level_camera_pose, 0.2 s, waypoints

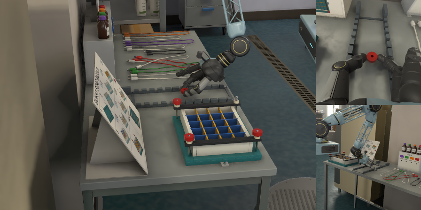R 108 822 1790, -75 65 -7, -12 -3 99, 28, tips 0 -16 176, 30 113 167, 0 35 179, -30 126 155. Base. Camera 1736, -1 44 90, 100 2 0
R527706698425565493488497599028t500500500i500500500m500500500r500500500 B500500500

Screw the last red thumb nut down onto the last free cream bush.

R527706698425565493488497599012t500504499i500503497m500494499
